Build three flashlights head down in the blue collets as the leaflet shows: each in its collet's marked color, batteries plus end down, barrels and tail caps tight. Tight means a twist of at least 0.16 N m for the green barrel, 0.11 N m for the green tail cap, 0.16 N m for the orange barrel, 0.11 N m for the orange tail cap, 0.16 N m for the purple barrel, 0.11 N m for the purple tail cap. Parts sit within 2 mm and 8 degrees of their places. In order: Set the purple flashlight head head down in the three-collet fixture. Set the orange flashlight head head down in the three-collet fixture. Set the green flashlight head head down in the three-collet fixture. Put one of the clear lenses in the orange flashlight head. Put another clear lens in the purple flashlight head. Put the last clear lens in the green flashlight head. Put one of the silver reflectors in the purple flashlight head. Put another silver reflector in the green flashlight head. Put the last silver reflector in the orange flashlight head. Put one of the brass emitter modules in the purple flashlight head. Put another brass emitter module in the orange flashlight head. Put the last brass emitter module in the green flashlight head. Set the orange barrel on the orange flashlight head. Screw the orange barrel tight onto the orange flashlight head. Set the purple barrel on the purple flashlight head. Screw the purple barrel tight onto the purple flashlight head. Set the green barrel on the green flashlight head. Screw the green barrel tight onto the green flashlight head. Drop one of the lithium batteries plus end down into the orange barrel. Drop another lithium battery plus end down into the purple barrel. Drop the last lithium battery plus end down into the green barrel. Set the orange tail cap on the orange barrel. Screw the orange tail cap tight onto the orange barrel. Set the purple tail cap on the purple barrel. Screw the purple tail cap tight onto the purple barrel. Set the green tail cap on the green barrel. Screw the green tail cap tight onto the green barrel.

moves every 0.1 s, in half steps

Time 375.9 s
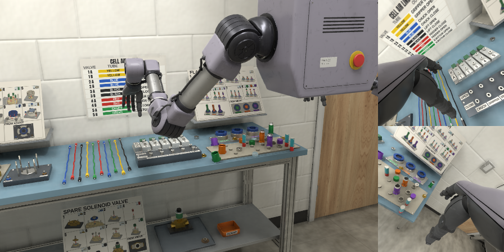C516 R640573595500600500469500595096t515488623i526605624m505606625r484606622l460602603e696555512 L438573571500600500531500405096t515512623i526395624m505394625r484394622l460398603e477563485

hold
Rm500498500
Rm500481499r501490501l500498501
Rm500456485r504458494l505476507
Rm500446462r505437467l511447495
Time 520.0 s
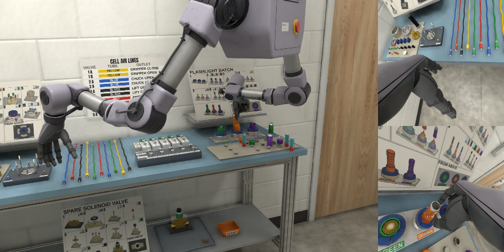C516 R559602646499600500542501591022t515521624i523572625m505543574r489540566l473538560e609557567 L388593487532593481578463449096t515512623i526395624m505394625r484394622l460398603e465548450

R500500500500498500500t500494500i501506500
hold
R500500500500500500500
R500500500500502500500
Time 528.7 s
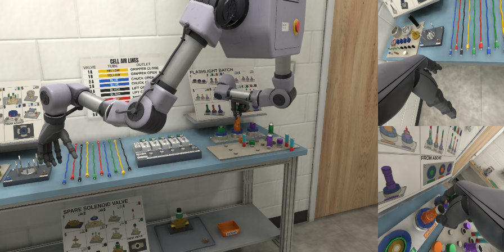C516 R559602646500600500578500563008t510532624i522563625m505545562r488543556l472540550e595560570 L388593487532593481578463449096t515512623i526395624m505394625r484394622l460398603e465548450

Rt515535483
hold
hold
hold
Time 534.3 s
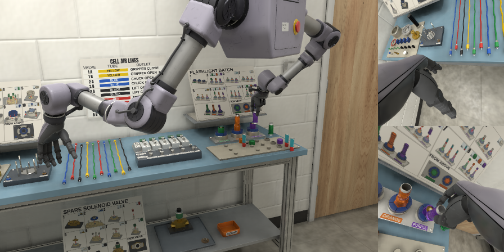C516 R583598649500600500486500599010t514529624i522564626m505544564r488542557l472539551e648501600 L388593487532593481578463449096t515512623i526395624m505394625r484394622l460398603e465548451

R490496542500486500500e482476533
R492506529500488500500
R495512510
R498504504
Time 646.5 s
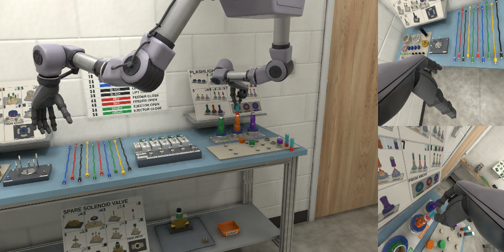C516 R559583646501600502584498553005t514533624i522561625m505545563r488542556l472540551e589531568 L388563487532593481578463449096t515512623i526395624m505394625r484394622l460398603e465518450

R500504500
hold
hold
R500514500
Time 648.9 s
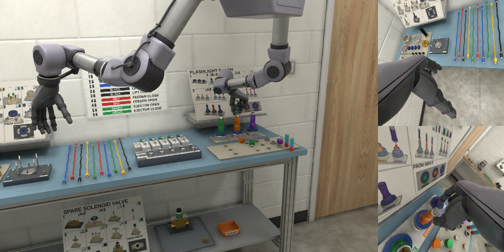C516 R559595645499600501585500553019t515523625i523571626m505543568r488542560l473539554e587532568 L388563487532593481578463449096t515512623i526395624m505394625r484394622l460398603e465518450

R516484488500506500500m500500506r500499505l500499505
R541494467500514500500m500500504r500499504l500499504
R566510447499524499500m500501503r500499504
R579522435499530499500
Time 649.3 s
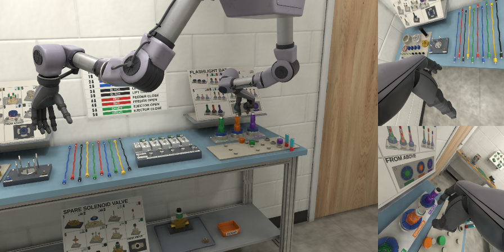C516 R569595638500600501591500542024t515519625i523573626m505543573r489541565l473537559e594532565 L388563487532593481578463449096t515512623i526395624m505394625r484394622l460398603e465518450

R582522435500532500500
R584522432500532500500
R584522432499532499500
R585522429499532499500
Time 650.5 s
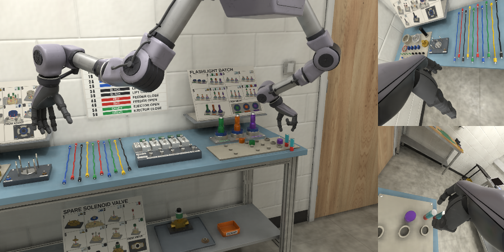C516 R612608602500600500599500486025t515519625i523573626m505544574r489541566l473537559e629519549 L388563487532593481578463449096t515512623i526395624m505394625r484394622l460398603e465518450

hold
R500500500
hold
R500502500t500503500i500498500
R501512501t500506500i499495500
R501520501
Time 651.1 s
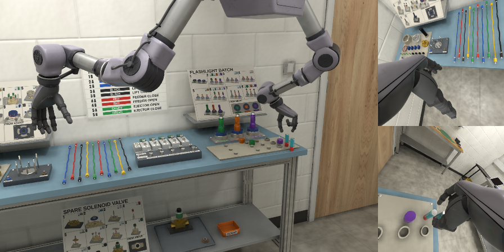C516 R613609602500600500599500486023t515521625i523572626m505544574r489541566l473537559e628520549 L388563487532593481578463449096t515512623i526395624m505394625r484394622l460398603e465518450

R503526500t500505500i499495500
R500524500t500505500i499495500
R500516500t500505500i500495500
Rt500505500i500494500
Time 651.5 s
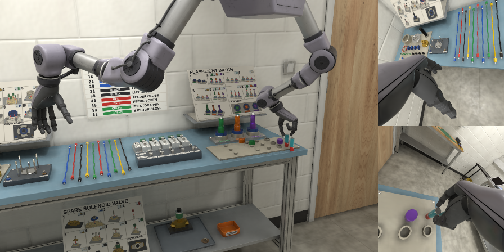C516 R613614602500600500599500486011t515528625i522565626m505544574r489541566l473537559e625521549 L388563487532593481578463449096t515512623i526395624m505394625r484394622l460398603e465518450

R500500500t500505500i500494500
Rt500505500i500494500
Rt500501499i500498499
Rt501506498i500494498m500500499r500500499l500500499
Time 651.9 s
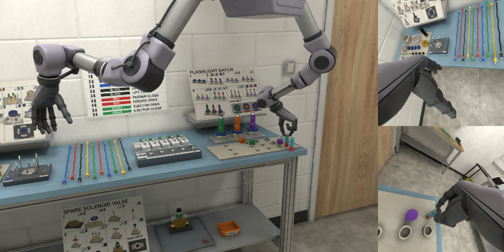C516 R613614602500600500599500486006t515531625i522561626m505544574r489541566l473537559e625521549 L388563487532593481578463449096t515512623i526395624m505394625r484394622l460398603e465518450

Rt501510497i499490496m500500497r500500497l500500497
R499498501t501511497
R497488506501496499500i499490496m500500497r500500497l500500498
R490474512501490499500t502510497m500500497r500500497l500500498
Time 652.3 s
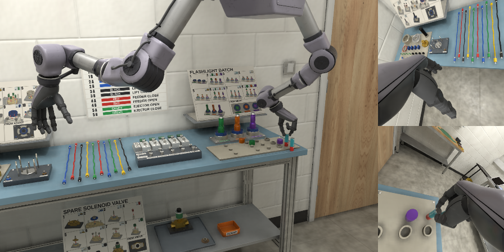C516 R613613602500600500599500487005t514532624i522560625m505544571r489541563l473537556e625521549 L388563487532593481578463449096t515512623i526395624m505394625r484394622l460398603e465518450

R478462526500480500500i499490497m500500497l500500498
R466454543500472500500t503510497m500500497r500500497l500500498
R455448561500466500500
R452446572500466500500m500500497r500501497l500501498
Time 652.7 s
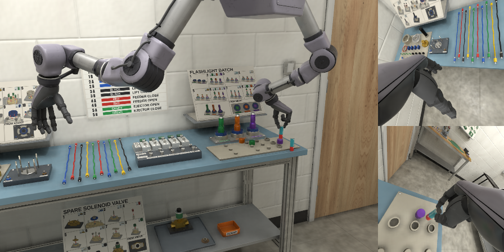C516 R608606608500600500600500501005t514533624i522560626m505544567r489541559l473537554e626521551 L388563487532593481578463449096t515512623i526395624m505394625r484394622l460398603e465518450

R450444582500466500500
R450444585500468500500m500500497r500501498l500501498
R450446585500470500500
R450448587500470500500
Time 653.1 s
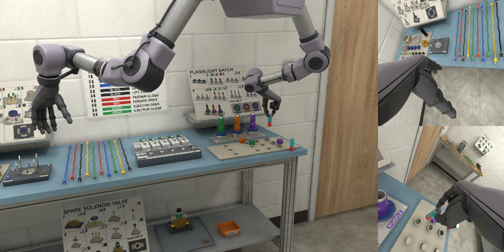C516 R596593627500600500596500527005t514533624i522560626m505544563r488542556l473539552e623522561 L388563487532593481578463449096t515512623i526395624m505394625r484394622l460398603e465518450

R450448587500470500500m500501499r500501499l500501499
R452448586500470500500
R453450582501472501500
R456456576501476501500
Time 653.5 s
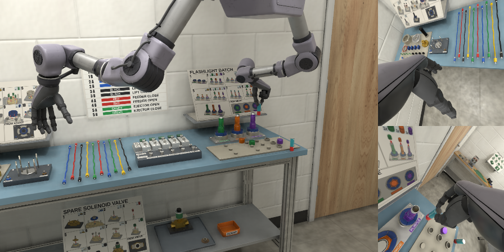C516 R586582645500600500588500547005t514533624i522560626m505545563r488543556l472540551e618522573 L388563487532593481578463449096t515512623i526395624m505394625r484394622l460398603e465518450

R471478557501484499500
R485502533
R495510513
R498504504501500501500
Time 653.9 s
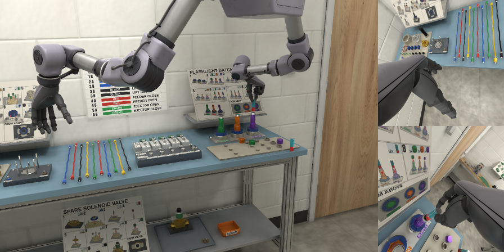C516 R582580653501600500585499553005t514533624i522560626m505545563r488543556l472540551e613523578 L388563487532593481578463449096t515512623i526395624m505394625r484394622l460398603e465518450

R500502500
hold
hold
R499502499503500497500
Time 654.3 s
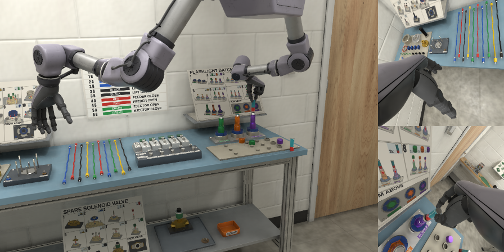C516 R582581653500600500585500553005t514533624i522560626m505545563r488543556l472540551e614523578 L388563487532593481578463449096t515512623i526395624m505394625r484394622l460398603e465518450

R497504497504500496500
R497506497504500496500
R500504500t504509498i499489496l500501500
R500506500501500499500
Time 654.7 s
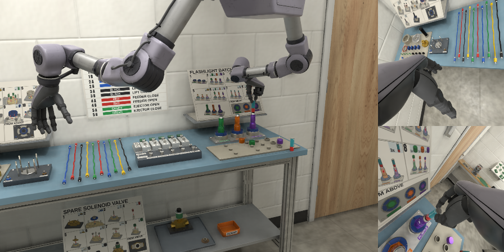C516 R581582653503600503585496553005t515532624i522560626m505545563r488543556l472540551e612524576 L388563487532593481578463449096t515512623i526395624m505394625r484394622l460398603e465518450

R500506500
R500510500
R500512500
Rt501511497
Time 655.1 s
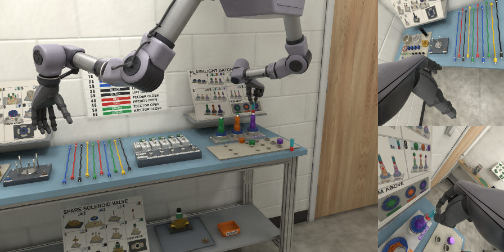C516 R581584653503600503585496553006t516531624i522560626m505545563r488543556l472540551e611525575 L388563487532593481578463449096t515512623i526395624m505394625r484394622l460398603e465518450

hold
hold
R501514501
R501528501499500501500
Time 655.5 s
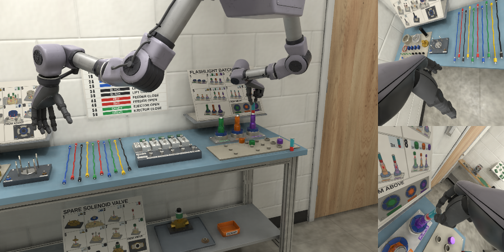C516 R581585653503600503585496553006t515532624i522560626m505545563r488543556l472540551e610525575 L388563487532593481578463449096t515512623i526395624m505394625r484394622l460398603e465518450

R500540500497500503500
R500544500496500504500
R503544500
R501534501497500503500
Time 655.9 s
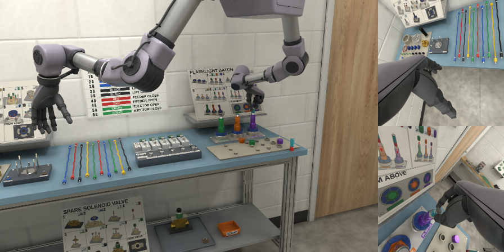C516 R582592653501600501585499553006t515532624i522560626m505545563r488543556l472540551e607526575 L388563487532593481578463449096t515512623i526395624m505394625r484394622l460398603e465518450

R500520500
hold
hold
hold
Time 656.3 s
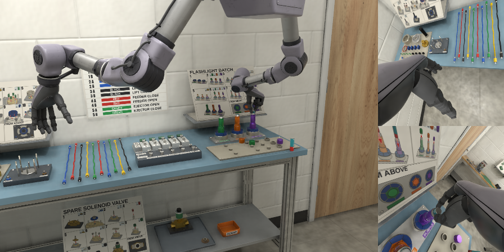C516 R582596653500600500585500553006t515532624i522560625m505545563r488543556l472540551e606526575 L388563487532593481578463449096t515512623i526395624m505394625r484394622l460398603e465518450

Rt501505499i500495499
R500500500500498500500t500499500i500499500
R500500500500500500500i500501500
hold
Rt500499500i500501500
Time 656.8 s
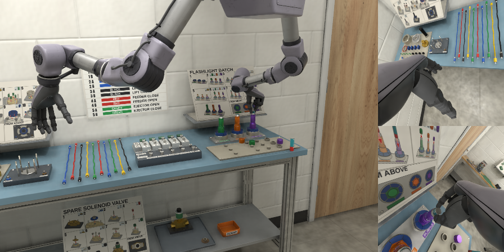C516 R582596653500600500585500553008t515530625i522561626m505545563r488543556l472540551e606526575 L388563487532593481578463449096t515512623i526395624m505394625r484394622l460398603e465518450

Ri500501500
Rt500495500i500506500m500500501r500500501
R501500499t500493500i501511500m500499505r500498505l500499504
R504492493500502500500t500490500i501512500m500498507r500497506
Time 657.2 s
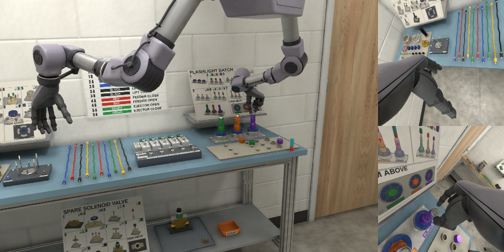C516 R582596653500600500585500553018t515524625i522569626m505544566r488541559l472540553e606526574 L388563487532593481578463449096t515512623i526395624m505394625r484394622l460398603e465518450

R511484482500506500500t500494500i500507500m500499507r500498507l500499504
R526494454500516500500m500500506r500499505l500499504
R542512428500524500500r500500504l500499504
R551524408500530500500m500500503l500499503
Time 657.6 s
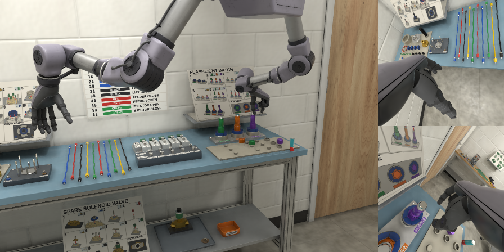C516 R588596642500600500591500542024t515519625i523574626m505543573r489540565l473538558e612526570 L388563487532593481578463449096t515512623i526395624m505394625r484394622l460398603e465518450

R551524408500530500500l500499502
R551524406499532501500
R554526403499532501500
R553526407499530499500
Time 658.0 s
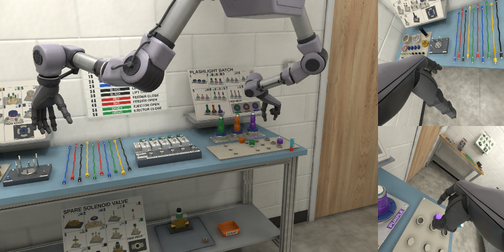C516 R599601623500600500598500521024t515519625i523574626m505543574r489540566l473538560e621524559 L388563487532593481578463449096t515512623i526395624m505394625r484394622l460398603e465518450

R551526406499530499500
R550524407500530500500
R553524407500532500500
R551524408499532501500
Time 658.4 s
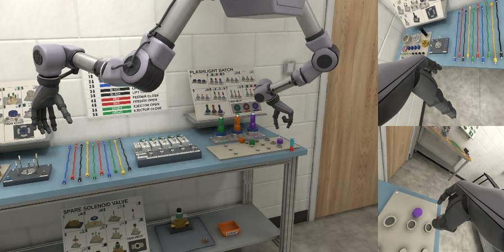C516 R610606603500600501600500499024t515519625i523574626m505543574r489540566l473538560e627520548 L388563487532593481578463449096t515512623i526395624m505394625r484394622l460398603e465518450

R548524414499528501500
R535524438499520499500
R521522464499512499500
R506514486
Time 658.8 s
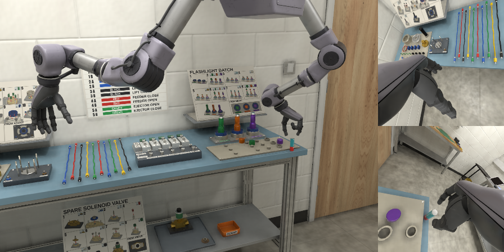C516 R616611592500600500599500486024t515519625i523574626m505543574r489540566l473538560e630518541 L388563487532593481578463449096t515512623i526395624m505394625r484394622l460398603e465518450

hold
hold
hold
R501510504t500504500i499496500
R503522503t500506500i499494500
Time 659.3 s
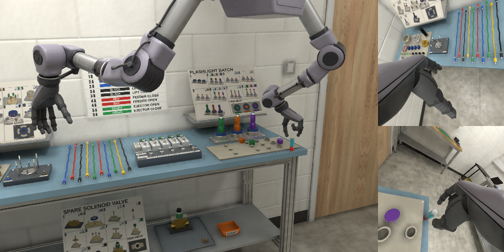C516 R616612592500600500599500486021t515521625i523572626m505543574r489540566l473538560e630518541 L388563487532593481578463449096t515512623i526395624m505394625r484394622l460398603e465518450

R501526501i499494500
R500524500t500505500i499494500
Rt500505500i499494500
R500506500t500505500i499494500
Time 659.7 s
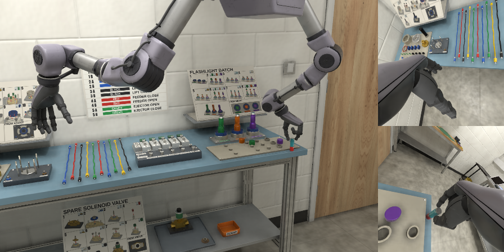C516 R616616592500600500599500486012t515527625i522565626m505543574r489540566l473538560e627520541 L388563487532593481578463449096t515512623i526395624m505394625r484394622l460398603e465518450

Rt500505500i499494500
Rt500505500i499494500
Rt500503500i500498500
Rt501504499i500494498m500500499
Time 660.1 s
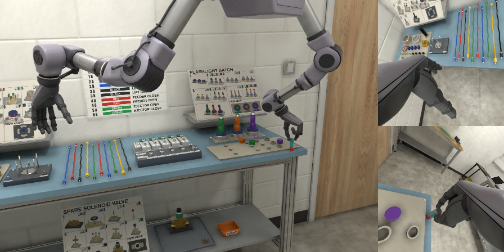C516 R616616592500600500599500486006t514531625i522561627m505543574r489540566l473538560e627520541 L388563487532593481578463449096t515512623i526395624m505394625r484394622l460398603e465518450

Rt501509497i499490496m500500497r500500497l500500498
R499498501t501510497i499489496
R493486504500498500500t502512497i499489496m500500497r500500497l500500497
R483470511500494500500m500500497r500500497
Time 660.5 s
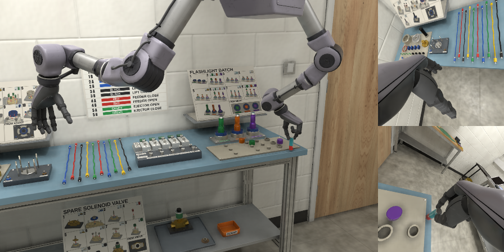C516 R615614593500600500599500487005t514532624i521559626m505543571r489540563l473538557e627520541 L388563487532593481578463449096t515512623i526395624m505394625r484394622l460398603e465518450

R462450524500484500500i499489496m500500497l500500498
R441436536500476500500m500500497r500500497l500500498
R426428544500472500500
R421430547500470500500m500500497r500501497l500501498
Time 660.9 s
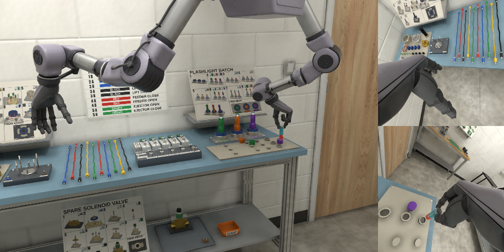C516 R605603599500600500600500501005t514532625i521559626m505543567r489540559l473538555e626521542 L388563487532593481578463449096t515512623i526395624m505394625r484394622l460398603e465518450

R418436549500470500500
R412440552500468500500t503511497m500500497r500501498l500501498
R406450555500464500500
R403462557500464500500
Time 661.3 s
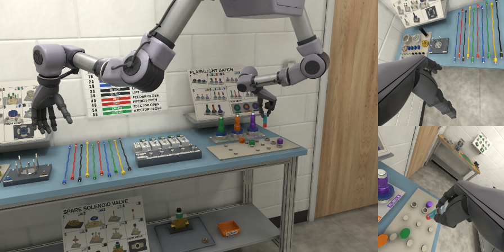C516 R585590611500600500596500527005t514532625i521559626m505543564r488541557l473539552e616526544 L388563487532593481578463449096t515512623i526395624m505394625r484394622l460398603e465518450

R402472559500462500500m500501499r500501499l500501499
R400476560501462501500
R400478557501462501500
R400476557501464501500
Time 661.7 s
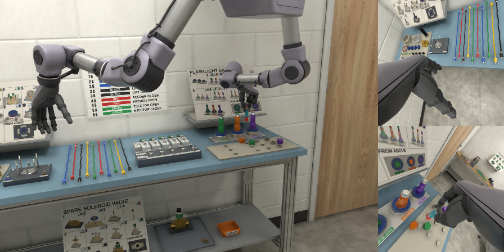C516 R564585623500600499585500552005t514532625i521559626m505544563r488542556l472540552e599532549 L388563487532593481578463449096t515512623i526395624m505394625r484394622l460398603e465518450

R402476556501464501500
R403478557501462501500
R405478556500462500500
R409480555500466500500
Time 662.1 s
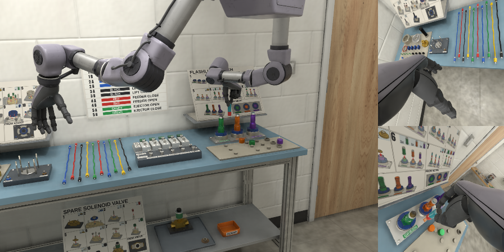C516 R544580635500600499569500572005t514532625i521559626m505544563r488542556l472540552e584534555 L388563487532593481578463449096t515512623i526395624m505394625r484394622l460398603e465518450

R431492540501474501500
R458504525501484501500
R486508508
R497504503501498501500t504511497m500501500r500501500l500501499
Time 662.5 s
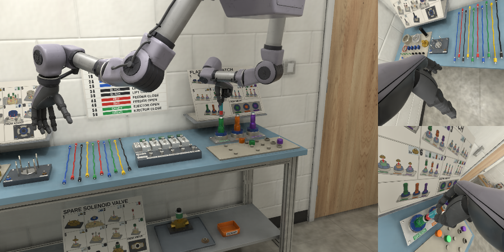C516 R537580639500600499562500579005t514532625i521559626m505544563r488542556l472540551e576533559 L388563487532593481578463449096t515512623i526395624m505394625r484394622l460398603e465518450

R500500500
hold
R500500500
R500504500499500499500
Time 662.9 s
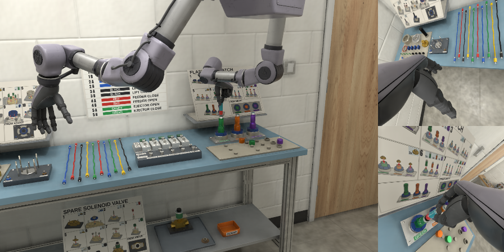C516 R537580639500600500561500579006t515531625i521559626m505545563r488543556l472541551e576533559 L388563487532593481578463449096t515512623i526395624m505394625r484394622l460398603e465518450

R501510499497500497500
R500510500
R500508500
R500510500
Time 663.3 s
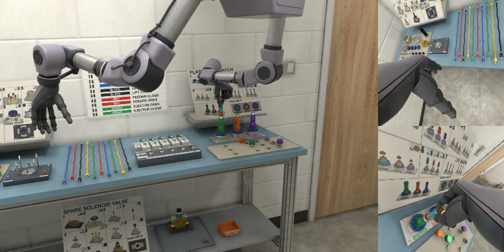C516 R537582639501600499561500579006t515531625i521559626m505545563r488543556l472541551e576533559 L388563487532593481578463449096t515512623i526395624m505394625r484394622l460398603e465518450

R500514500
R500510500
hold
hold
R500512500
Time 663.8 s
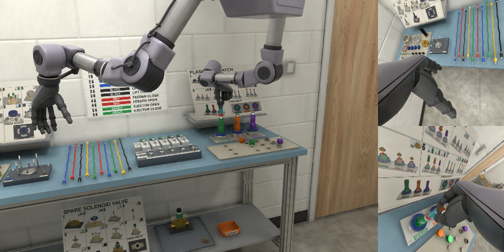C516 R537584639501600499561500579006t515531625i521559626m505545563r488543556l472541551e576533559 L388563487532593481578463449096t515512623i526395624m505394625r484394622l460398603e465518450

R500526500
R500538500499500501500
R500544500
R501542501
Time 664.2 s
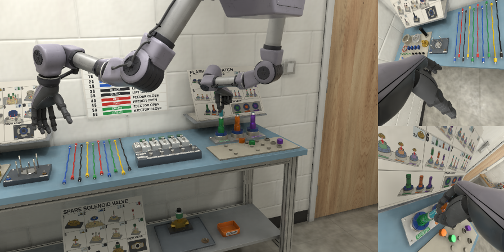C516 R537591639500600498561501579006t515531625i521559626m505545563r488543556l472541551e575533559 L388563487532593481578463449096t515512623i526395624m505394625r484394622l460398603e465518450

R503534500
R500518500
R500506500
hold
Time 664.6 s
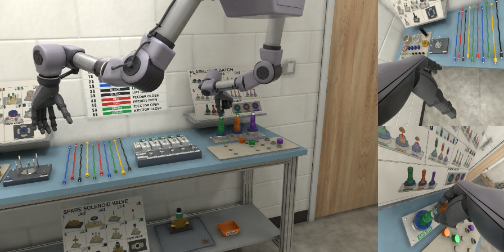C516 R537596639500600498561501579006t515531625i521559626m505545563r488543556l472541551e575533560 L388563487532593481578463449096t515512623i526395624m505394625r484394622l460398603e465518450

hold
Rt502509498i499492498
Rt501503499i500497499
Rt500499500i500500499
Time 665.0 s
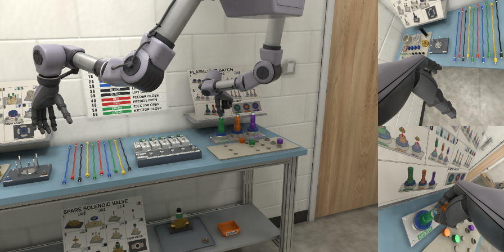C516 R537596639500600498561501579007t515531625i522560626m505545563r488543556l472541551e575533560 L388563487532593481578463449096t515512623i526395624m505394625r484394622l460398603e465518450

Ri500500499
Rt500499500i500501500
Ri500501500
Rt500497500i500503500
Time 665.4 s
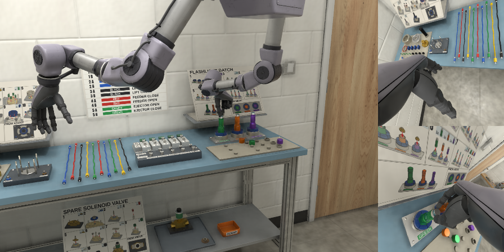C516 R537596639500600498561501579009t514529625i522561626m505545563r488543556l472541551e575533560 L388563487532593481578463449096t515512623i526395624m505394625r484394622l460398603e465518450

R501498499t501494500i501507500m500499503r500499503l500499502
R506492497499498501500t501492500i501509500m500498507r500498506l500499504
R513490491500494500500t500491500i501510500m500498508r500497507l500499504
R529504481500482500500t500490500i501510500m500500506r500498506l500499505
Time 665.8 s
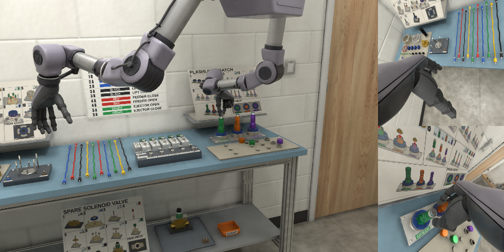C516 R538594639500600498560501580021t515521625i523571626m505543570r489541562l472540554e577533559 L388563487532593481578463449096t515512623i526395624m505394625r484394622l460398603e465518450

R544526468501472501500i501508500m500500504
R557540461501468501500r500500502l500499503
R559544458503466500500m500500502l500499502
R559552461503464500500i500501500r500500501
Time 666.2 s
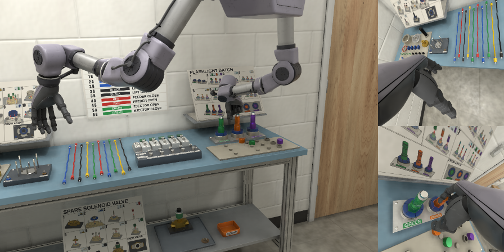C516 R548601631500600499541501591032t515514625i523578626m505543574r489540565l473538558e591533550 L388563487532593481578463449096t515512623i526395624m505394625r484394622l460398603e465518450

R558560460501464501500
R557568461501466501500
R551572466501470501500
R533562477501480501500
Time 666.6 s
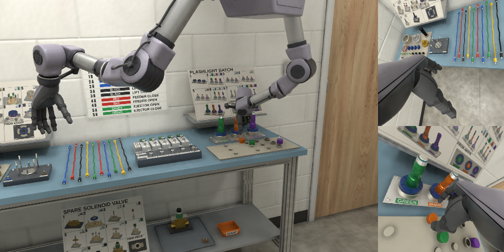C516 R559614624500600500518500598032t515514625i523579626m505543574r489540566l473538559e603531544 L388563487532593481578463449096t515512623i526395624m505394625r484394622l460398603e465518450

R517542489501490501500
R503520497
hold
R500500500
hold
